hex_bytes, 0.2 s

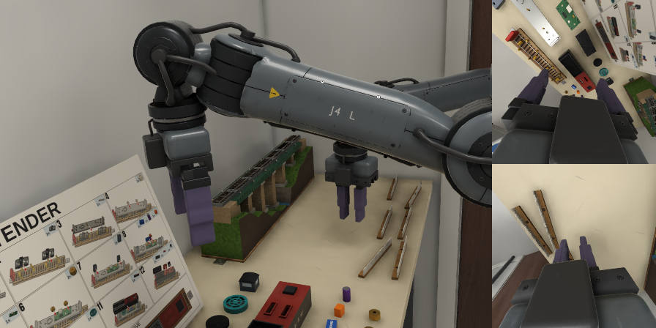R 182 430 930, 0 100 1, -83 -1 56, 24. L -92 251 570, 0 100 0, -31 0 95, 94. Base. Camera 516, -3 31 95, 100 9 0

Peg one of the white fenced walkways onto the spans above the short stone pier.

8B660B8C58177FC83FBF6800800800800800800000800800800
